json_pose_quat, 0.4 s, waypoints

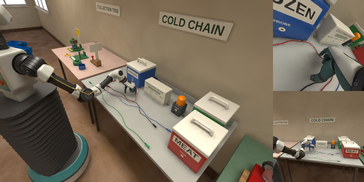R 477 -597 25, -1 0 -100, 38 -92 0, 53, tips 15 1 124, 15 93 125, 6 44 74, -10 40 65, -22 39 60. Base. Camera -439 -959 771, 76 25 -60, 35 -94 4
{"arm": {"position": [0.477, -0.597, 0.025], "rotation": [0.002, 0.981, 0.194, -0.003], "gripper": 0.053, "thumb": [0.015, 0.001, 0.124], "index": [0.015, 0.093, 0.125], "middle": [0.006, 0.044, 0.074], "ring": [-0.010, 0.040, 0.065], "little": [-0.022, 0.039, 0.060]}, "base": [0.000, 0.000, 0.000]}

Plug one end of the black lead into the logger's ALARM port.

{"arm": {"position": [0.477, -0.598, 0.033], "index": [0.016, 0.094, 0.125], "ring": [-0.010, 0.040, 0.066], "little": [-0.021, 0.039, 0.060]}}
